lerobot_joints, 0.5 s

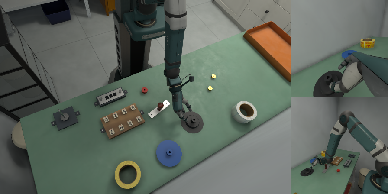R joints 6 41 119 -38 63, 667 -29 64, 60 48 -65, 62 -78 0, 31, tips 15 15 124, 15 78 125, 6 44 75. Torso joints 590. Camera 857 -433 890, -39 26 -88, 42 90 8
{"j1.pos": 6.2, "j2.pos": 40.6, "j3.pos": 118.9, "j4.pos": -38.4, "j5.pos": 63.1, "grip.pos": 32, "thumb_x.pos": 14.9, "thumb_y.pos": 15.2, "thumb_z.pos": 124.3, "index_x.pos": 15.2, "index_y.pos": 78.2, "index_z.pos": 125.2, "middle_x.pos": 6.1, "middle_y.pos": 43.5, "middle_z.pos": 74.5, "t1.pos": 590.0}

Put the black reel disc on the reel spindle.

{"j1.pos": 3.8, "j2.pos": 47.1, "j3.pos": 112.3, "j4.pos": -38.2, "j5.pos": 63.4, "grip.pos": 23, "thumb_x.pos": 14.9, "thumb_y.pos": 21.2, "thumb_z.pos": 124.3, "index_x.pos": 15.2, "index_y.pos": 73.2, "index_z.pos": 125.1, "middle_x.pos": 6.1, "middle_y.pos": 43.5, "middle_z.pos": 75.2, "t1.pos": 590.1}
